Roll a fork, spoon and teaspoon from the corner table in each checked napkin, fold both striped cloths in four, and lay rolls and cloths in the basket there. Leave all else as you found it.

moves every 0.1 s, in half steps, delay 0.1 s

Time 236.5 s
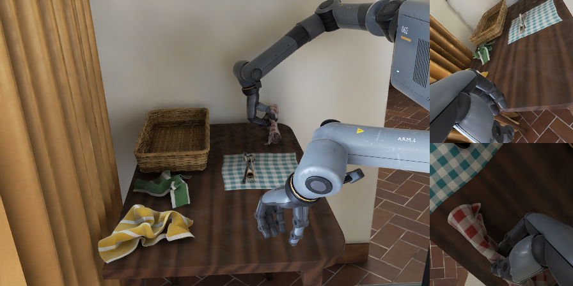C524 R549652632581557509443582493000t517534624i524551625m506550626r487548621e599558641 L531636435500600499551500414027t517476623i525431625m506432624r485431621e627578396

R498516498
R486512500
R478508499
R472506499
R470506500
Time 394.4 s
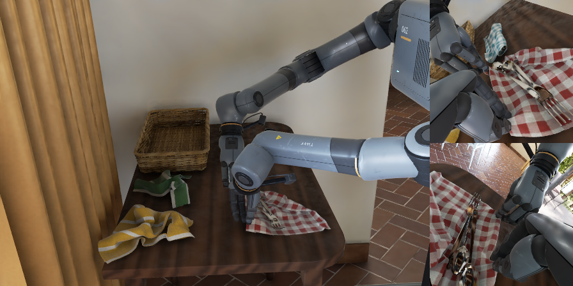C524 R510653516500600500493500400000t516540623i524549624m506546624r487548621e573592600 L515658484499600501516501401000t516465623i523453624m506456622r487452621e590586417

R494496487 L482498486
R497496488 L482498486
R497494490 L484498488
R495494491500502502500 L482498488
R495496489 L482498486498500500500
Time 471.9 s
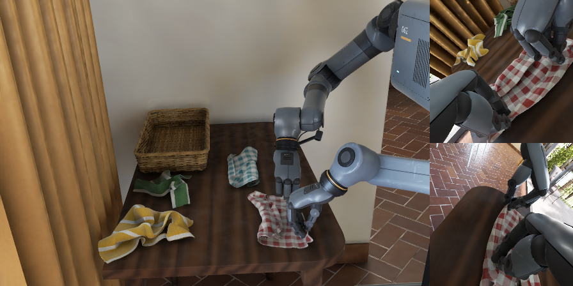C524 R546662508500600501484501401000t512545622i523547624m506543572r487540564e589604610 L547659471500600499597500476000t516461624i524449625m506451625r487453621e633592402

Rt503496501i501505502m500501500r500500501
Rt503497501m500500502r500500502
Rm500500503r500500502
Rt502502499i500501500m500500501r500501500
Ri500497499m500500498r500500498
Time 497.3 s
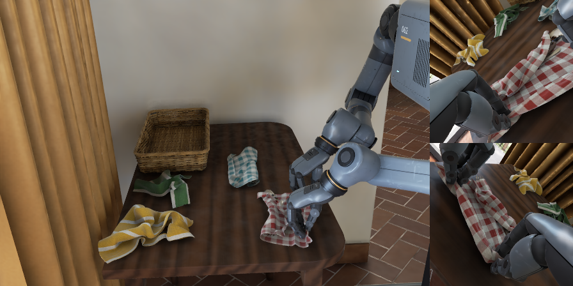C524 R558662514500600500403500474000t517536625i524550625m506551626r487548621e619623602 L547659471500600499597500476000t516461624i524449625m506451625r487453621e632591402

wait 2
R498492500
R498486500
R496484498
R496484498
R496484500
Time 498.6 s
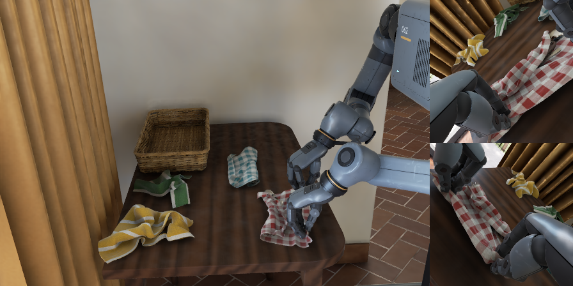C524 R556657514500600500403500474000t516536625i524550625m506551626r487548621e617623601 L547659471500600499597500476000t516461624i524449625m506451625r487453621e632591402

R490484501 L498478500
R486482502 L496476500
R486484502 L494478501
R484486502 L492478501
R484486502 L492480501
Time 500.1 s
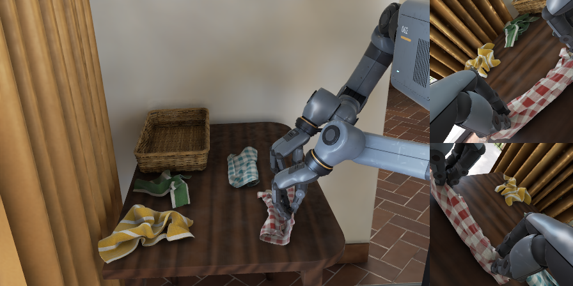C524 R543648515501600500403501474000t516536625i524550625m506551626r487548621e608621598 L538645471500600499597500476000t516461624i524449625m506451625r487453621e624587400

R478494501500500498500 L476492501500500498500
R478496501500500498500 L476494501
R480496500500500498500 L476496501500500498500
R480498500500500498500 L478498501500500496500
L488498499
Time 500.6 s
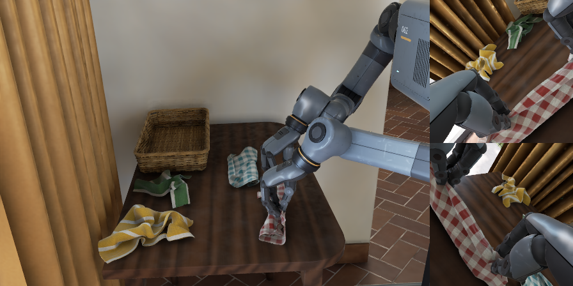C524 R537646515503600500403503474000t516536625i524550625m506551626r487548621e604620596 L531643472503600500597497475000t516461624i524449625m506451625r487453621e617587402

R496500500
hold
hold
R492500501500500498500 L490500501
R484500500500500496500 L478502501500500498500
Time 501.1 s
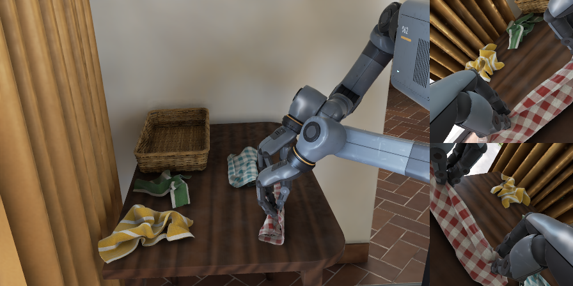C524 R536646515503600500403503474000t516536625i524550625m506551626r487548621e604620596 L530643472503600500597497476000t516461624i524449625m506451625r487453621e617587402

R480502500 L474504501500500496500
R482502500500500496500 L476504501500500496500
R482502500 L480504500500500496500
R484502500502500498500 L480504502
R484504500502500496500 L480506500500500498500
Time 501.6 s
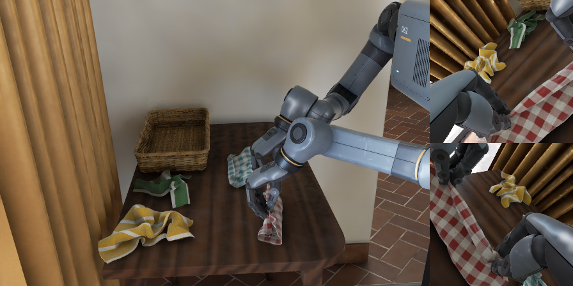C524 R531647515507600500404506474000t516536625i524550625m506551626r487548621e601619594 L524644472507600500597493475000t516461624i524449625m506451625r487453621e612589405

R482506500 L480508500
R482506502500500496500 L480508500500500496500
R484506502500500496500 L480508500500500496500
R484508500500500496500 L482510502502500496500
R484508500500500496500 L482512502502500496500
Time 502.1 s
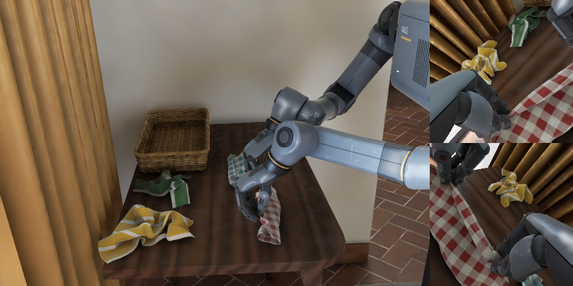C524 R527649515510599500404510474000t516536625i524550625m506551626r487548621e597618592 L519647472510600499596490475000t516461624i524449625m506451625r487453621e607590408

R484510500500500496500 L482514500500498496500
R484510500500500496500 L482514500500500496500
R486510502500500496500 L484514500500500496500
R488512501500500496500 L486516502500500496500
R488514501502500496500 L486516502500500496500
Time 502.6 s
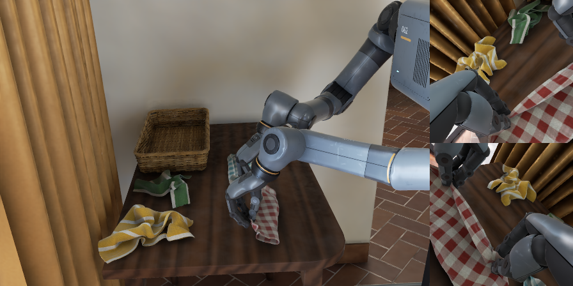C524 R522651515514599500404514474000t516536625i524550625m506551626r487548621e595616590 L514650472514599500596486476000t516461624i524449625m506451626r487453621e602591411

R488514501502500496500 L488518499500500496500e483498510
R490514501500502496500 L490518499500500496500
R490514501500502496500 L488518499500500496500
R492514499500500496500 L490520501502500496500
R492516501500500496500 L492518501502500496500
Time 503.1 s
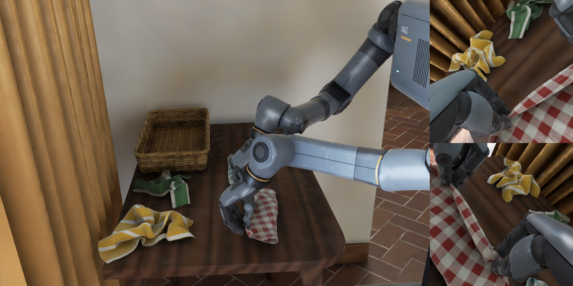C524 R519656515519598500405518475000t516536625i524550625m506551626r487548621e593615588 L511656472519598500595481476000t516461624i524449625m506451626r487453621e598592415

L496512500
R498502500
hold
hold
hold
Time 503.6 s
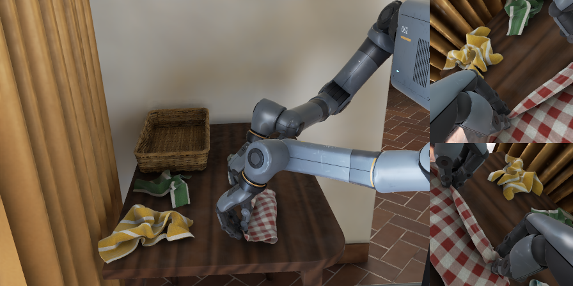C524 R518658515520598500405520475000t516536625i524550625m506551626r487548621e592615588 L510658473521598500595480475000t516461624i524449625m506451626r487453621e597593416

R496504500500498498500 L496502498
R492506501500498496500 L492504499500500498500
R490506499500500496500 L492506501500500496500
R488508499 L492506501500500496500
R490508501500500498500 L492506499
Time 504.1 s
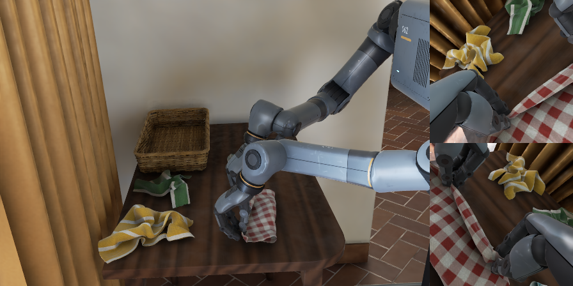C524 R517659515522597500406522474000t516536625i524550625m506551626r487548621e591615587 L509659472522598500595479476000t516461624i524449625m506451626r487453621e596593417

R492506501502500496500 L492504499500500498500
L496502500
R498500500500500500500
hold
hold
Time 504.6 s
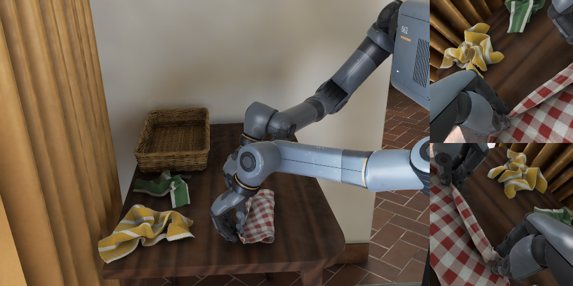C524 R515660515524597501406524474000t516536625i524550625m506551626r487548621e590614585 L507660472524597500594477476000t516461624i524449625m506451626r487453621e594593418

R500500500 L500500500
hold
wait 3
R498500500i499486494 L498500500t503478491i499514494r500499500
R496502500500500502500t502516494i500494498m500499498r500505501 L496500500500500502500t502486494i499507497m500501497r499494500
R494502501500500504500t501500498i501509501m500511500r499514501 L494502501t501503498i501490501m500486501r499485500
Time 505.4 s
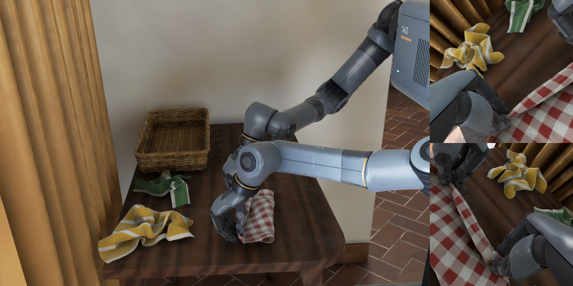C524 R515660515524597501406523474000t516536625i524551625m506551626r487548621e590614585 L507660472524597500594477476000t516461624i524449625m506451626r487452621e594593419

R494502501t500488499i501514500m500517499r499516500 L496502500500500504500t501515500i502482500m500483500r498479500
R496502500498500504500t501485499i502519500r498517499 L496500500t501519500i502482500m500481499
R496502498t500487500m500510499r499510499 L496502498498500502500t500514501i501488499m500489499
R496504500500500502500t500495500i501509499r499506500 L494500501498500504500r500496500
R494502499500500504500i500503499 L494502501t500501500m500499500
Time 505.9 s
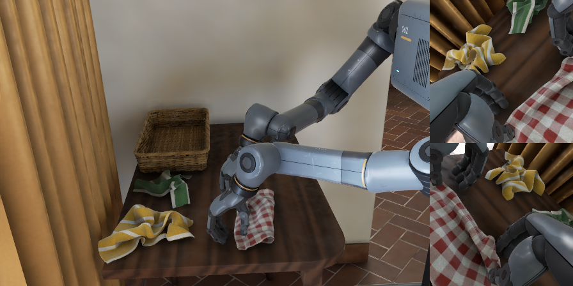C524 R513661515521598500406520474031t517523623i526570625m506570624r485570621e590614585 L505661472520598500595480476032t516478624i526430625m506429625r485430621e594594419

R494502499 L496502498500500502500
R496502500500500502500 L496500498500500504500
R496502500500500504500 L496500498
R496502500 L496502500500500502500
L496500500500500502500
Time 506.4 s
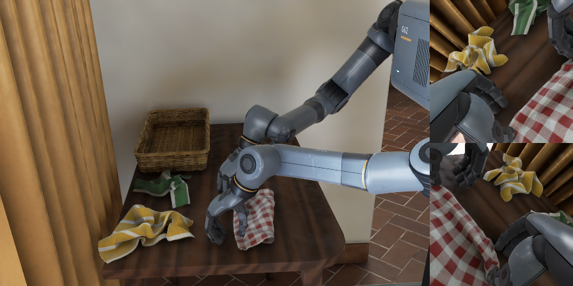C524 R512662515518598501405517474032t517523623i526571624m506571624r485570621e590614585 L504661472518598500595482476032t517477623i526429625m506429625r485429621e594594419

L498500500
hold
hold
R492498499500500502500 L492500501500500502500
R482498498498500504500 L482498504500500504500
R480500498499500506500 L480498504498500504500
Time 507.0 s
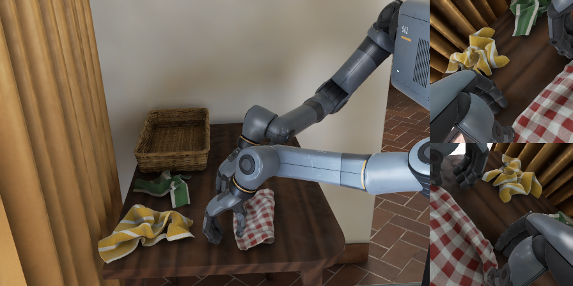C524 R510661515517599501405516474032t517523623i526571624m506571624r485570621e589614585 L502661472516599500596484476032t517477623i526429625m506429625r485429621e594594420

R482500500501500506500 L482500502498500504500
R484498498501500506500 L484500502501500506500
R486498498501500506500 L486498500501500506500
R488498499499500506500 L488498499501500506500
R490496499499500506500 L490496499501500506500
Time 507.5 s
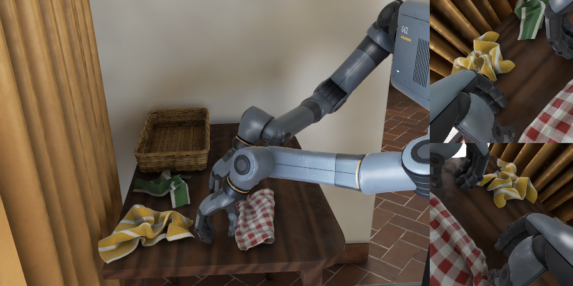C524 R505661514511599501404511474032t517523623i526571624m506571624r485571621e588613584 L498661473512599500596488476032t517477623i526429625m506429625r485429621e592595422

R492486501501500506500e493494507 L492488499501500506500
R494472501501500506500 L492478497499500506500
R494462501499498506500 L494468497499500506500
R496454502499494506500 L498458496501502506500
R499442512499488506500 L507448489501510506500
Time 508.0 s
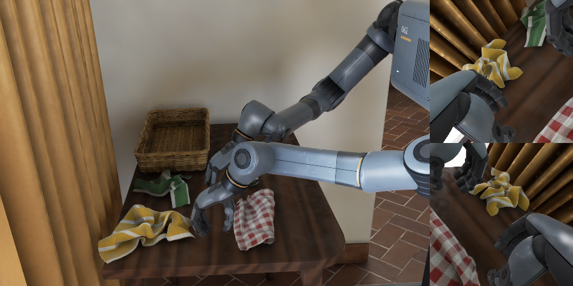C524 R503655514505600500404505473032t517523623i526571624m506571624r485571621e587612585 L495655472506600500597494475032t517477623i526429625m506429625r485429621e592594421

R505430522501482506500 L516438484501518506500
R508416533501478506500 L525424477501522506500
R511414539498478504500 L531420474501520506500e528448448
R507446527498488502500 L522450483500512504500e520462465
R503482510500496500500
